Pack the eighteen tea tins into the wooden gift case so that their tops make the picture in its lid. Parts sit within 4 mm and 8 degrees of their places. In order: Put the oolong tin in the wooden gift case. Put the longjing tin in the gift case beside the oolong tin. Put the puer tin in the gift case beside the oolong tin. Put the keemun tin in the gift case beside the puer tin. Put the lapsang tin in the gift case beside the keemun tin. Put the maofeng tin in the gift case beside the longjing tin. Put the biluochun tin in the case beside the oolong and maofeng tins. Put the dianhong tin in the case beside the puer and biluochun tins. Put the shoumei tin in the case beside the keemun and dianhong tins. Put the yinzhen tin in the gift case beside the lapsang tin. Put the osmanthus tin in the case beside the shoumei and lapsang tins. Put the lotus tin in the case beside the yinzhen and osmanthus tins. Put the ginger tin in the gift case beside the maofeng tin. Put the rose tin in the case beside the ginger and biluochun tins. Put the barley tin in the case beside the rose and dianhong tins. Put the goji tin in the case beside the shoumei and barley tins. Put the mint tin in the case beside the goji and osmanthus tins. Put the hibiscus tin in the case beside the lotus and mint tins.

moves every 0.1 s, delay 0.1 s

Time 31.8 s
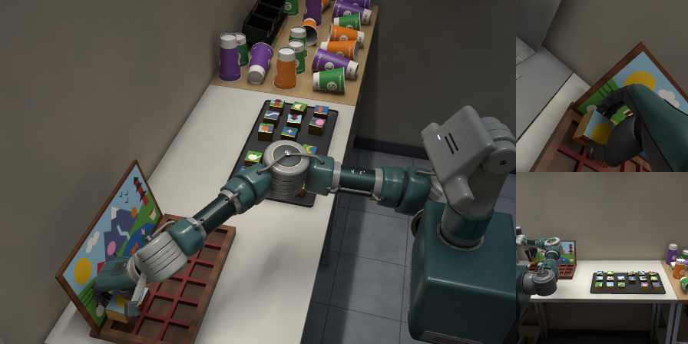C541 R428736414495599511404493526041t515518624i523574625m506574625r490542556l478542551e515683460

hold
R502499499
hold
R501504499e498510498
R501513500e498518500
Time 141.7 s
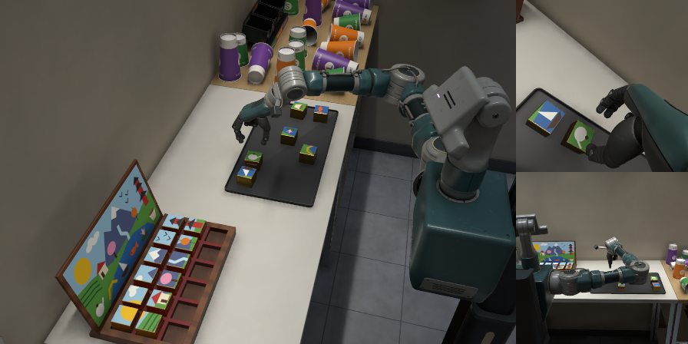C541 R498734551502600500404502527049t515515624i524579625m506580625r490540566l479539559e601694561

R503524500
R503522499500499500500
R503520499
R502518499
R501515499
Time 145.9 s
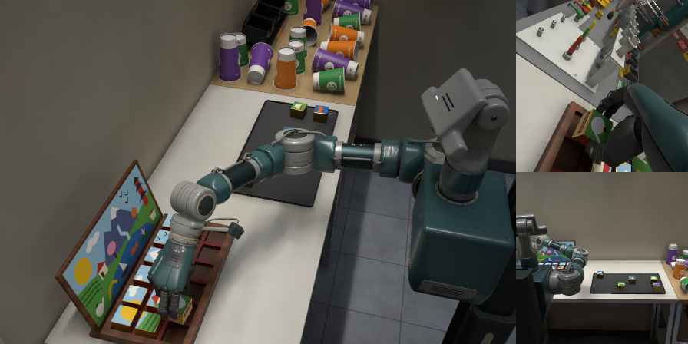C541 R458735411492600496470494405041t515518624i524575625m507575625r490543556l478541551e523700495

R499500493
hold
R501499500
hold
hold
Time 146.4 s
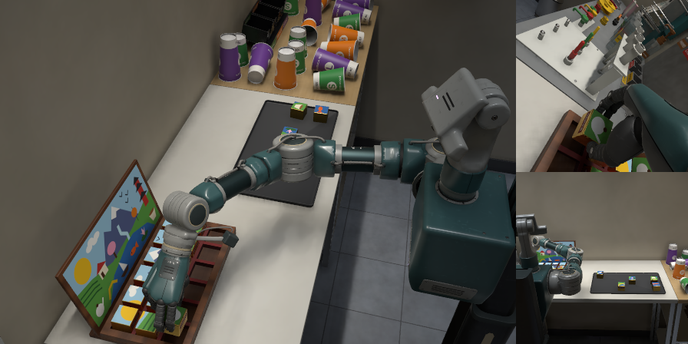C541 R457736406491600496475494403041t515518624i524575625m507575625r490543556l478541551e522699490

hold
hold
R501500501
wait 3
R501509499500499502500e500501501
R500517499500499504500e501502504
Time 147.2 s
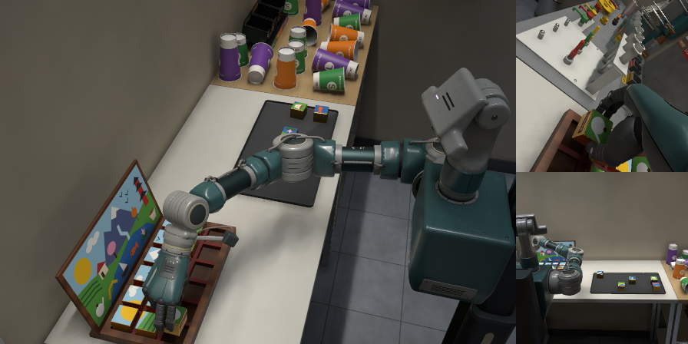C541 R457737406490599495475493403041t515518624i524575625m507575625r490543556l478541551e522699490

R501521501e501503505
R502517501501500502500
R504512501
R504507501
R503504502
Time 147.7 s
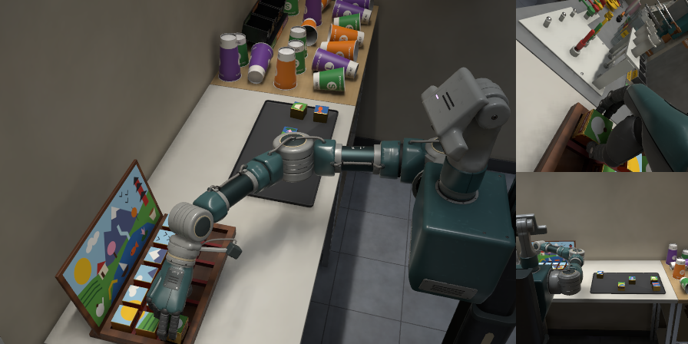C541 R458744407487599496476493403041t515518624i524575625m507575625r490543556l478541551e522700492

R501503501500500499500
R499505498502500495500
R498508497504500493500
R498506497504500494500
hold
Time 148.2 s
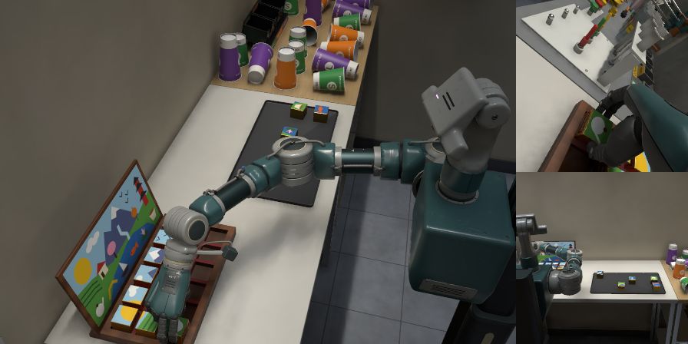C541 R457747407494600499475498403041t515518624i524575625m507575625r490543556l478541551e522701489

hold
hold
hold
R500501499501500499500t500506500i500497500m500497500
R500503498502500497500t501500500i500499500m500499500
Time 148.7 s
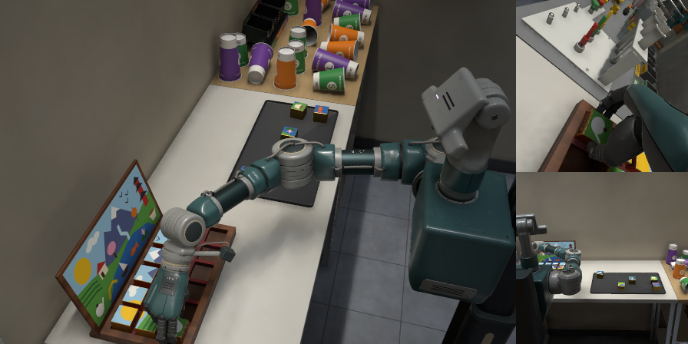C541 R457747407495600500475499403041t515518624i524575625m507575625r490543556l478541551e522701487

Rt500499500i500501500m500501500
R501499499t500499500i500502500m500502500
R501491500t500499500i500503500m500503500
R502483502t500498500i500503500m500503500
R507474510500503500500t500496500i500505500m500504500r500498504l500500502
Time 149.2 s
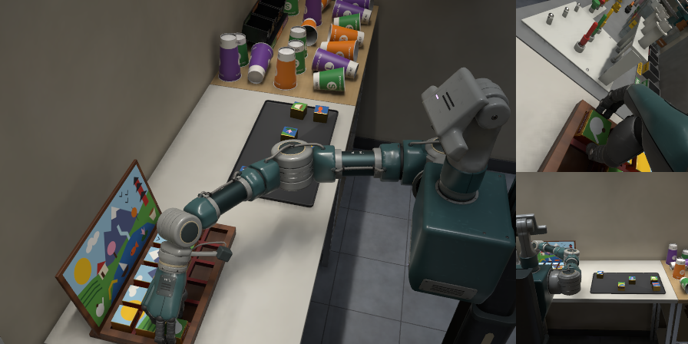C541 R457746407498600502475501403047t515516624i524578626m507578625r490543556l478541551e521700484

R513472521500506500500m500504500l500499503
R521477538500512500500r500498507l501498506e509485551
R528488551500516499500r500500504l500499504e518486566
R534495563499519499500r500500504l500500502
R538498568499520499500l500500502
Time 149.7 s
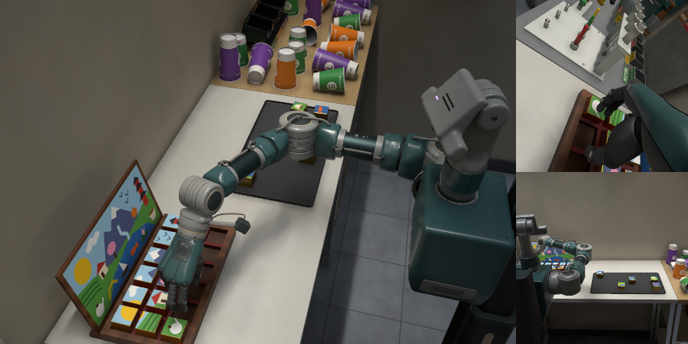C541 R466737423498600503458502409054t515512624i524582626m507582625r490541563l478540556e525693504

R540499570500522499500r500500502
R540500569500522499500r500500502e549494564
R539500568500522499500r500499501l500500502e554494558
R539501569500521499500r500499501e560495553
R539502569500522498500l501500501
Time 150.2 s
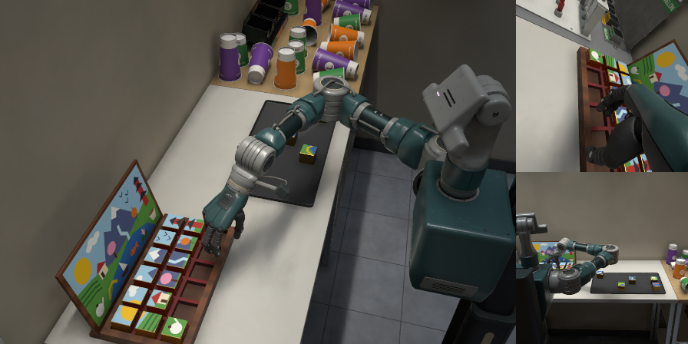C541 R487737462499600502425501434055t515512624i524582626m507582625r490540566l478540559e554690544

R538500570500522498500
R538500570500522499500
R539501571501522499500
R539502570501522499500
R539503570500522499500
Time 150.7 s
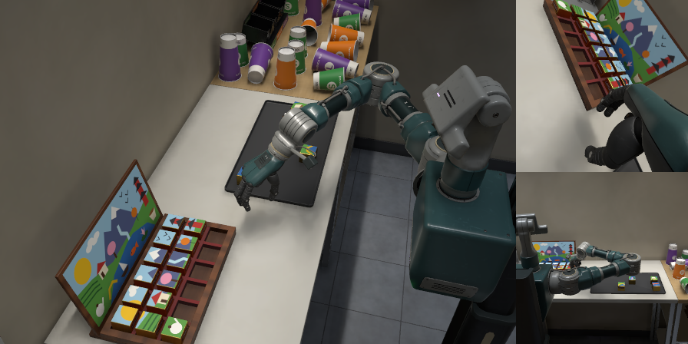C541 R505737494501600501407501464055t515512624i524582626m507582625r490540566l479540559e583691558

R539505571500522499500
R539506571500522499500
R539506571500522499500
R539506569500522499500e565502488
R537506566501521499500
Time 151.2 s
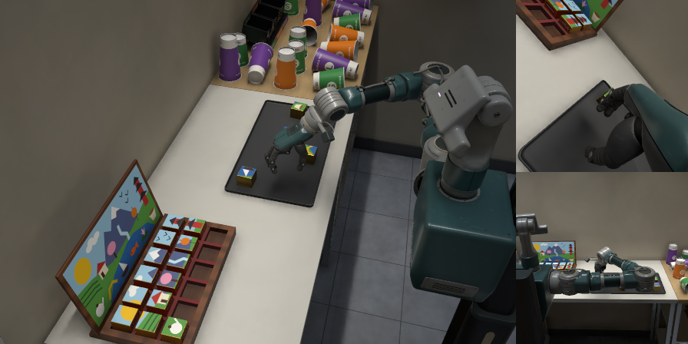C541 R524739529502600499400502501055t515512624i524582626m507582625r490540566l479540559e621692559

R534506561501519500500
R529505551500516500500
R523504540500513500500
R515503527500508500500
R509502516501505499500
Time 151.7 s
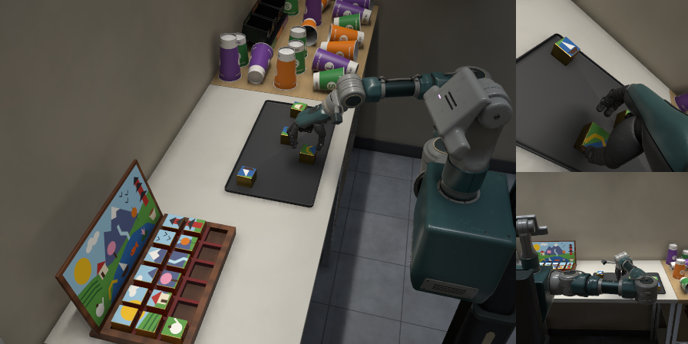C541 R539742555502600499405502530055t515512624i524582626m507582625r490540566l479540559e643691552

R504501507
hold
hold
Re502510499
Re502510499
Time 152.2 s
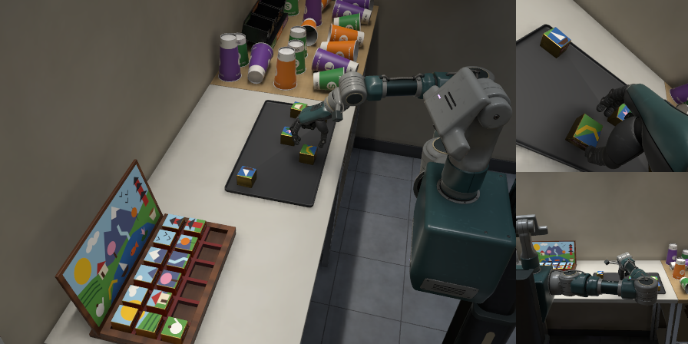C541 R540743559503600499405503532055t515512624i524582626m507582625r490540566l479540559e645690551

Re502509499
Re502506499
R501500498
R501504498
R501511499500501500500
R501515499
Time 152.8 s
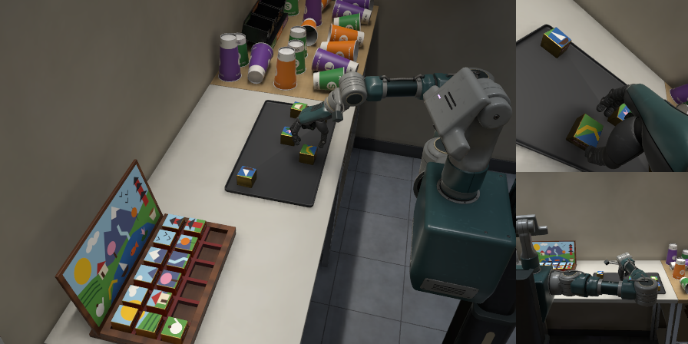C541 R540743558502600499405503532055t515512624i524582626m507582625r490540566l479540559e645692551

R500515499
R500510499
hold
hold
hold
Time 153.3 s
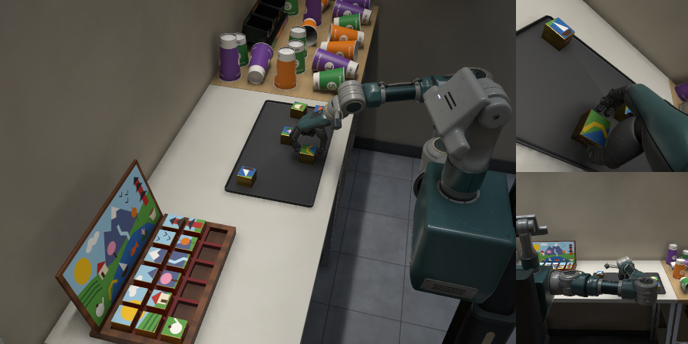C541 R540749559503600499406503533055t515512624i524582626m507582625r490540566l479540559e644691551

hold
hold
R500500498
R499499498
hold
R500499499
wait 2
R500501499t500505500i499495500m500495500
R500502499
R500502499t500505500i500495500m500495500
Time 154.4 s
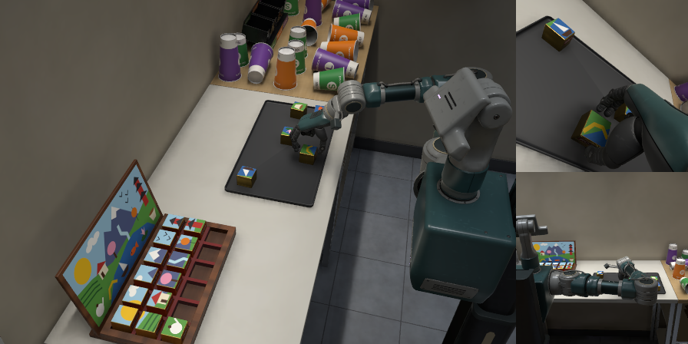C541 R540749558502600499406503533053t515513624i524581626m507581625r490540566l479540559e644691552

R500501499500500501500t500504500i500494500m500495500e502505500
Rt500504500i500494500m500495500e502505500
R501498499t500499500i500499500m499500500
R501490499t500505499i500498499m499499499
R500480497t501510499i500497499m500497499r500500497l500500498
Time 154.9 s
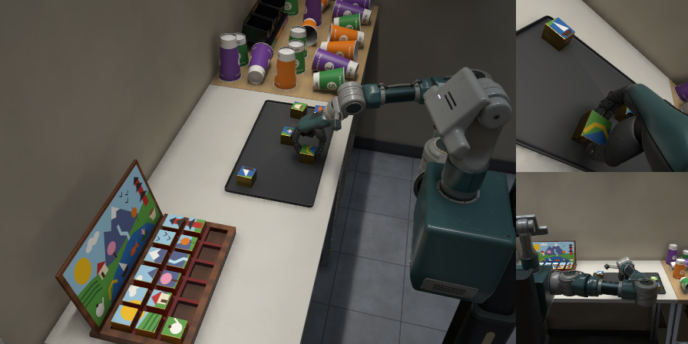C541 R540750559502600499406502533043t515516625i524574626m507575626r490540566l479540559e644692551

R497466492t501513498i499495499m500495499
R493459484t501511498r500500497l501500497
R484460471t501512498i499493499m500493498r500500497
R476469457501499500500l501500498
R468482444r500500497l500500498
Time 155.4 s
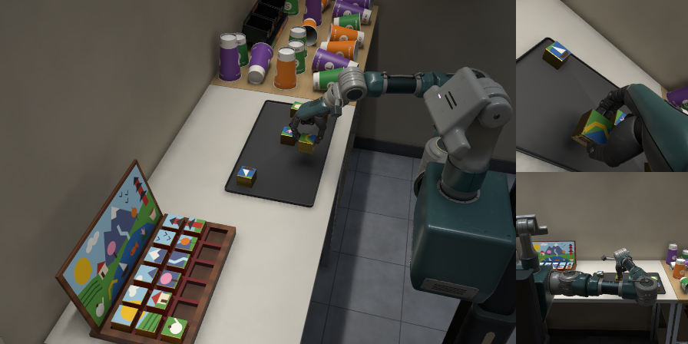C541 R537735553501600499406502533041t515518624i523575625m506575625r491540562l479540556e641692553

R464493436501499501500m500494499l500500498
R462499432501499501500r500500497l500500498
R462500431501498501500
R462500431r499501498l500501498
R462500432501499501500
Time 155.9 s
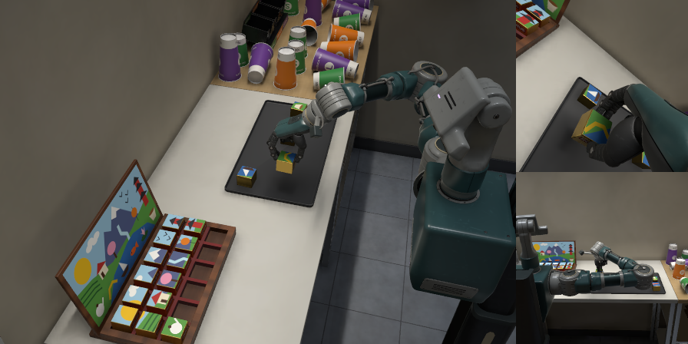C541 R520730523501600502405500531041t515518624i524575625m507575625r491540558l479540553e611692561

R463500432502499501500
R464500431r500501499l500501499
R464500431501499501500
R463500431501499501500
R463500432502498501500r500502499
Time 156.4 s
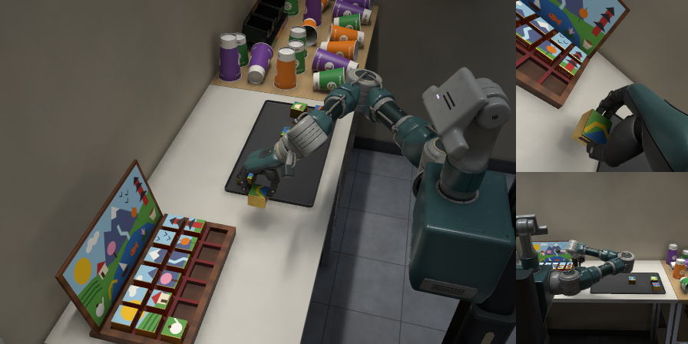C541 R500730491499600505405498530041t515518624i524575625m507575625r490541557l478541551e567693551

R464502432
R464503432501499502500
R464504432501499502500
R464505433502499502500
R465505434502499501500
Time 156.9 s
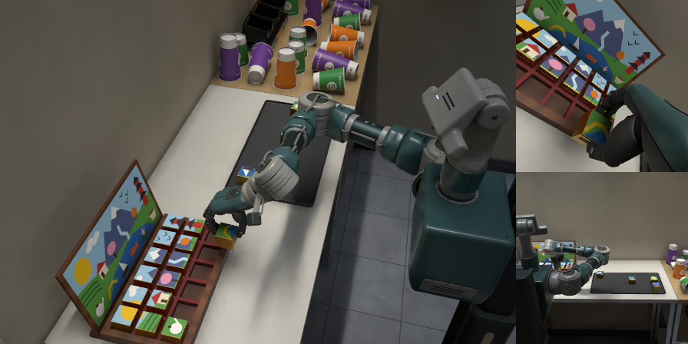C541 R481731458497600508404495528041t515518624i524575625m507575625r490543556l478542551e535694524

R466505437501499501500
R468505441501499501500
R473505451501499502500
R479504461501499502500
R486502475
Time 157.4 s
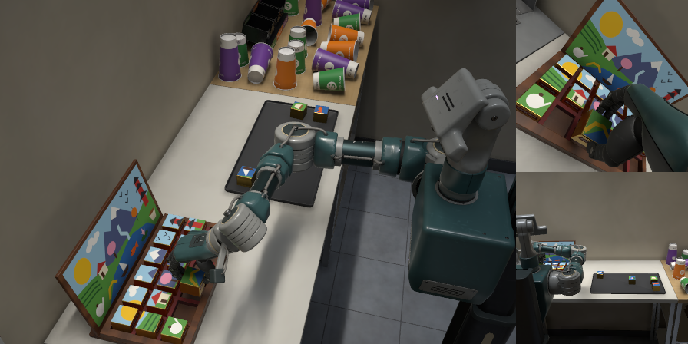C541 R464734428496599511404493527041t515518624i524575625m507575625r490543556l478542551e522695493

R492501485500499501500
R497501494
hold
hold
hold
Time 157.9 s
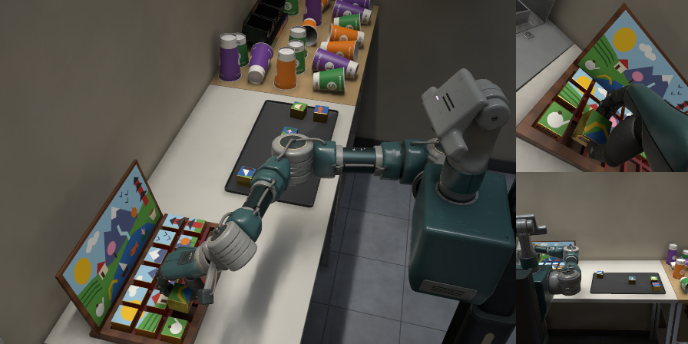C541 R460735420495599511404492526041t515518624i524575625m507575625r490543556l478542551e521696484

Re500467500
Re500467500
R501499501
hold
hold
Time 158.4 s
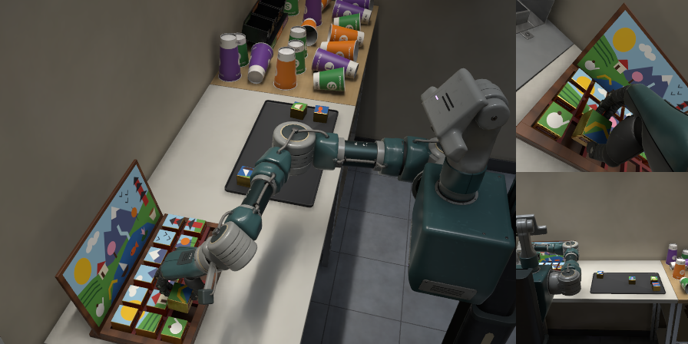C541 R459735421494599512404491526041t515518624i524575625m507575625r490543556l478542551e521687485

R501500500
hold
hold
R502508499503500500500
R502517499505500501500
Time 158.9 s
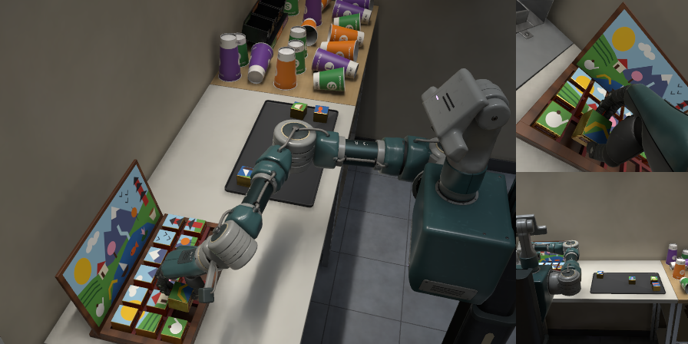C541 R460735421494599511404492526041t515518624i524575625m507575625r490543556l478542551e521687485

R502520499
R501516499e499515498
R502511498500500500500
R503508497
R503505498e500511498
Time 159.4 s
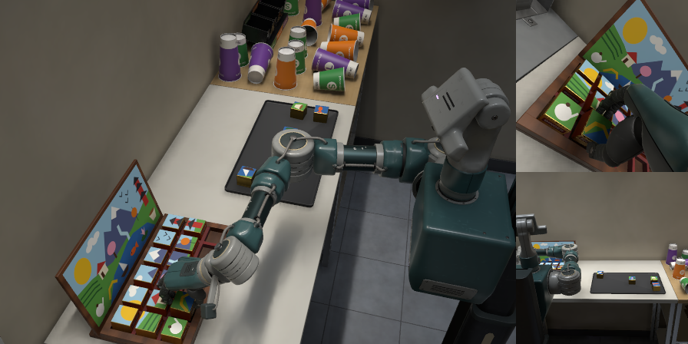C541 R460743421494599516404490525041t515518624i524575625m507575625r490543556l478542551e521692483

R502504499499500500500
R501504502496500501500
R501505503495499502500
R502503503496499502500
hold
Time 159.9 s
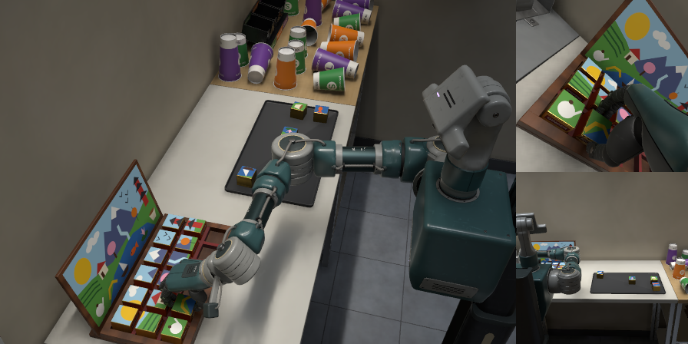C541 R461746421492599511404490525041t515518624i524575625m507575625r490543556l478542551e521697486

hold
hold
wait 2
R500499499t499511498i500494499m499494498
hold
hold
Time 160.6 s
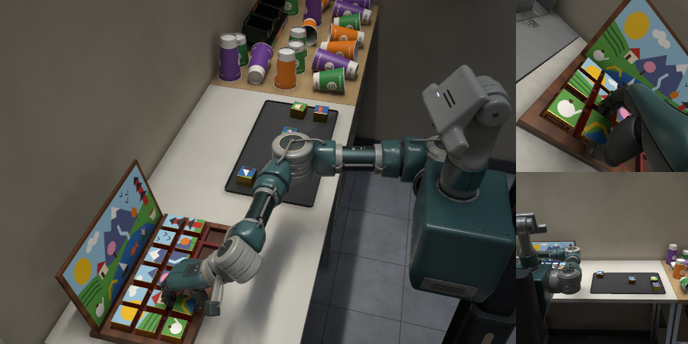C541 R461746421492599510404490525041t515518624i524575625m506575625r490543556l478542551e521697487

R501500499
hold
hold
R501501501498500500500t501506500i500497500m500497500
R502502501497500500500t500499500i500499500m500499500
Ri500501500m500501500
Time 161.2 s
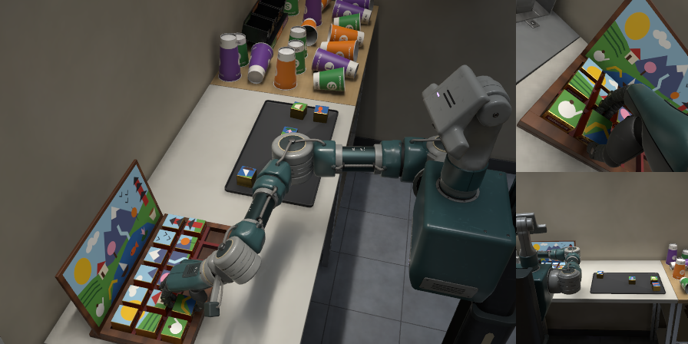C541 R461746421492599509404490525042t514518624i524574625m506575625r490543556l478542551e521697487

R503499500t500499500i500502500m500502500
R503492499t500498500i500502500m500502500
R503484501500499500500i500502500m500502500
R504476510500496500500i500502500
R507474523499492500500i500502500m500502500r500499502l500499501
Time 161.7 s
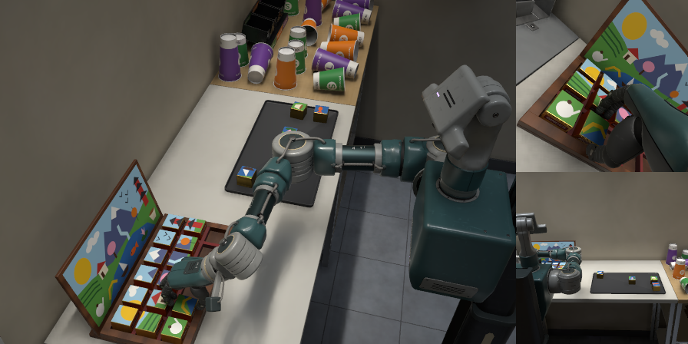C541 R461743421492599507404490524048t514515624i524578626m506578625r490543556l478542551e522696490

R511481540499486500500r500497503l500499504e514492555
R515490554499480499500r500498506l500499503e524497571
R519497566499475499500r500499504l501499505e536499581
R521499571499473499500l501499504
R521499573499473499500r500500502l501499504
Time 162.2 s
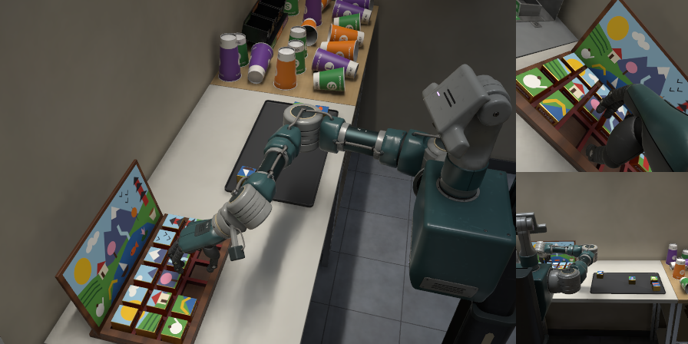C541 R467737442492600504400492498050t514514624i524579625m506579625r490540561l478540555e531693516

R521498572500473498500r500500502l500500502
R520500572500472498500r500500502l500500502e561499554
R520500572501472498500r500500502l500500501
R520501574501473498500r500500502
R520504573501473498500
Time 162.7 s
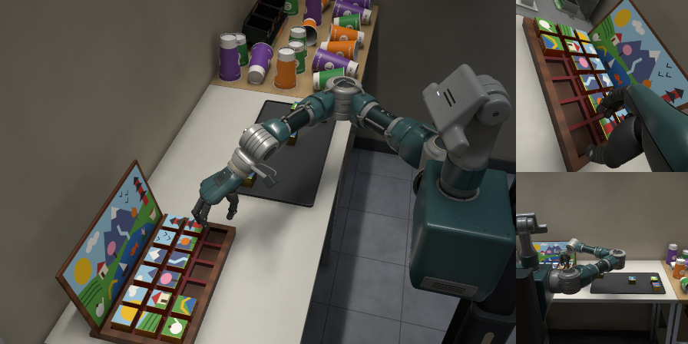C541 R478737478495600499412495453050t514514624i524579625m506579625r490540564l479539560e560694548

R520505573501472498500
R521507571502472498500
R520508567502473498500
R519508561502475498500
R516508550502479498500e503499501
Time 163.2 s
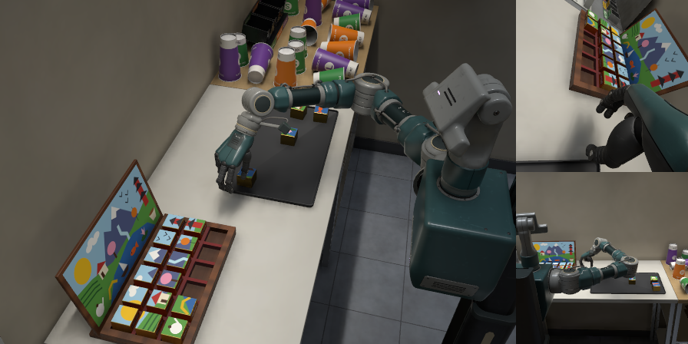C541 R488739514499600498443498418050t514514624i524579625m506579625r490540565l479539560e578698556

R513507539502483498500e497499499
R509505526502488499500e497499499
R506504515501493499500e497501499
R503502507501497499500e497500499
Re497500499
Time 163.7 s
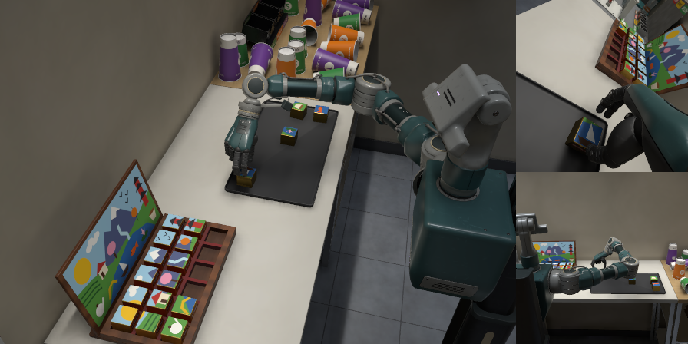C541 R494743533502600499466500406050t514514624i524579625m506579625r490540565l479539560e579698556

hold
hold
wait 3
R501499498
hold
hold
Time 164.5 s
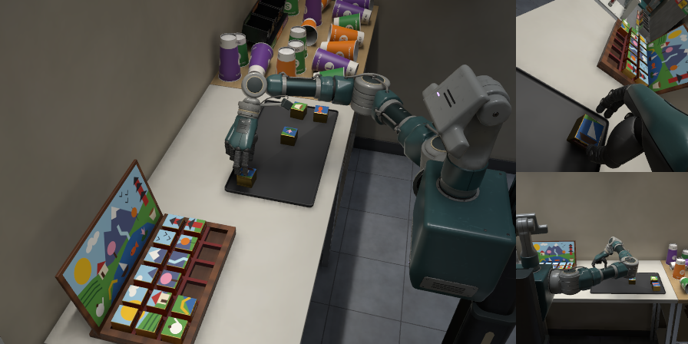C541 R494743533503600499467500406050t514514624i524579625m506579625r490540565l479539560e578698556

hold
R501507499t501498500i500503500m500503500
R501514498
R501517498
R500512499t500499500
R501507499
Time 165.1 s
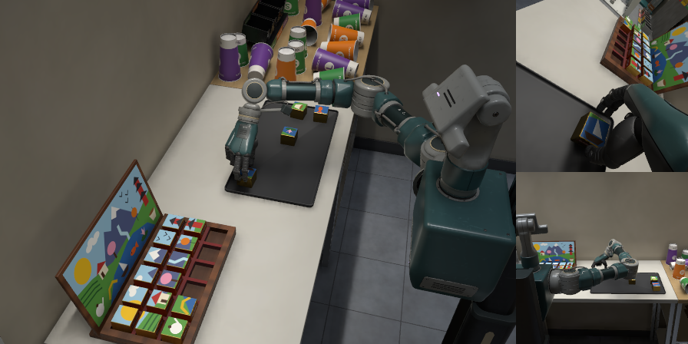C541 R494748533503600499467500406054t515513624i524582625m506582625r490540565l479539560e578699556

hold
hold
hold
R500500499t500503500i500497500m500497500
R500502499t500505500i500495500m500495500
Rt500505500i500495500m500495500
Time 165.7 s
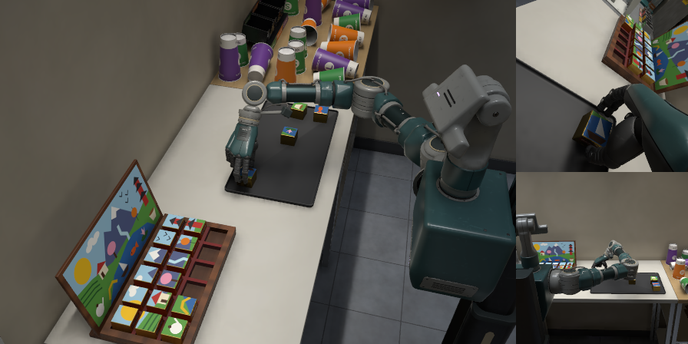C541 R494749533502600499467500406054t515513624i524581625m506582625r490540565l479539560e578700556

Rt500504500i500495500m500495500
Rt500504500i500495500m500495500
R501497498t500499500i500494500m500495500
R501490498t500503500i499499500m500499500
R500479498501501500500t500508499i499498499m500498499r500500499l500500498
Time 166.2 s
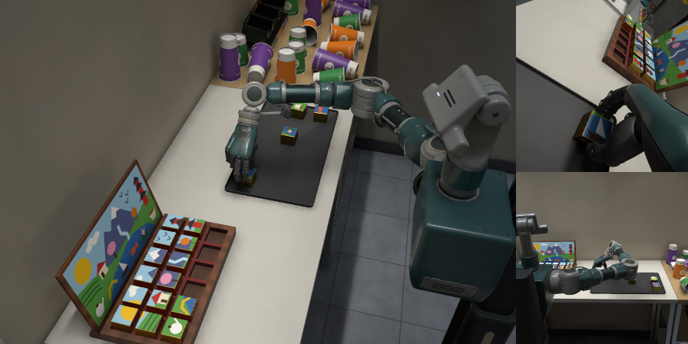C541 R494749533503600499467500406043t515516625i524574626m506575626r490540565l479539560e578700556

R498466492500503501500t501514498i499497499m500497499r500500497
R496458483500507501500i500495499m500496498l501500497
R492461467499513501500t501513498i500493499m500494498r500500497
R487469452499520502500r500500497l501501498e498489500
R482482437499526503500l500500498e496490499
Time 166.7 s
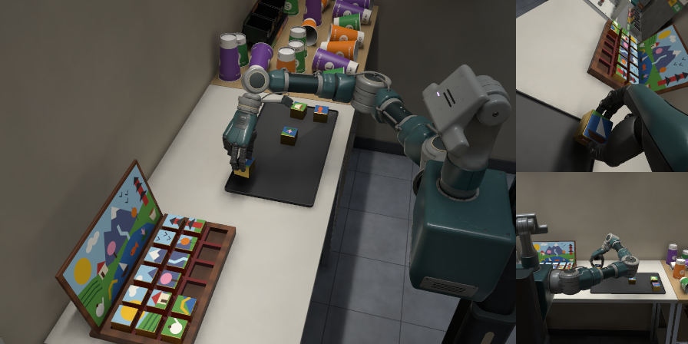C541 R492734527501600500458500409041t515518624i524575625m506575625r490540562l479539557e578696556

R480492428500531503500r500500497l500500498
R479499423499532503500
R479499423499532504500r500501497l500501498
R479500424500531503500
R479500424500531503500
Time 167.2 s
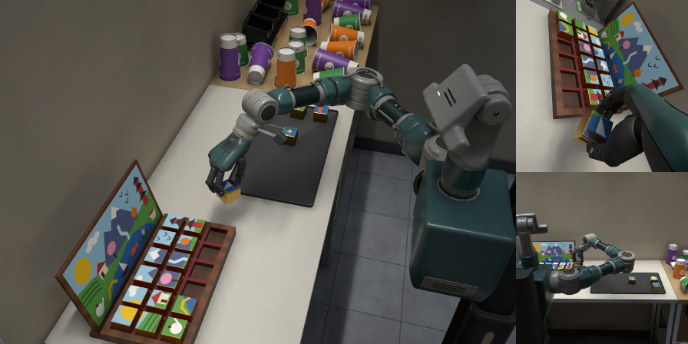C541 R482730494497600501419498441041t515518624i524575625m506575625r491540559l479540554e570692553

R479502423501532503500r499501499l500501498
R479505422501533502500e433491441
R480506424501532502500
R480507429502530502500r500501499
R484508441502526502500
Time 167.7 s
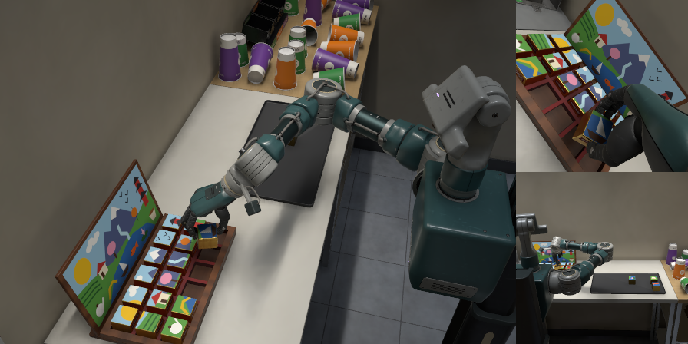C541 R470732457494600507400495492041t515518624i524575625m506575625r490542557l478541551e539687528

R488508452502521501500
R492507468501515500500
R495504479500509500500e489500469
R498503490500505501500e495497484
Re498500494
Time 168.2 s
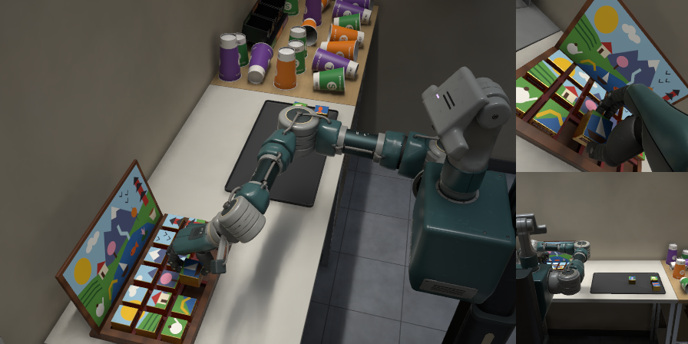C541 R464735436495599512403492525041t515518624i524575625m506575625r490542556l478541551e524688501

hold
hold
hold
R501499499
R501499499
R501506499
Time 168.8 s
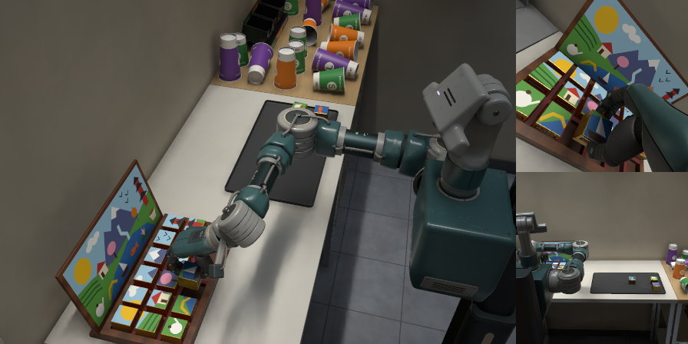C541 R464735435494599512404491526041t515518624i524575625m506575625r490542556l478541551e524688499

R501515498501500501500
R501520498
R501517498
R502512497
R503508496
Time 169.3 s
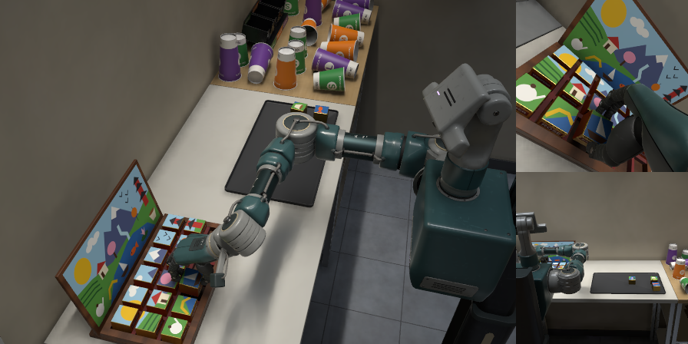C541 R464742434494599512404491526041t515518624i524575625m506575625r490542556l478541551e524692499

R503505496
R502504498499500500500
R501504501497499501500
R501505503495499501500e504504513
R502504503495500501500e503502510
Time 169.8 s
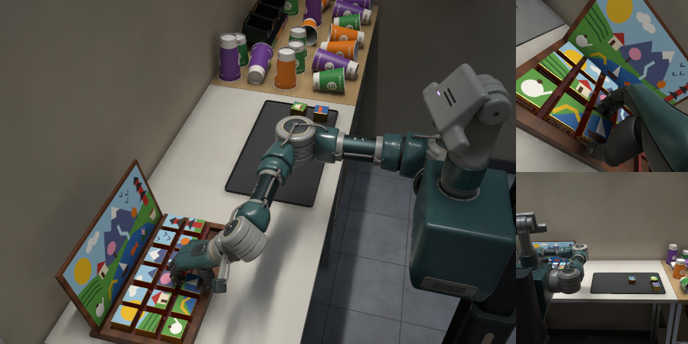C541 R464745434493599510404490526041t515518624i524575625m506575625r490542556l478541551e524694500

hold
hold
hold
R501501500499499501500t501510498i499494499m500495499
R501502500498499501500t501504500i500498500m500498500
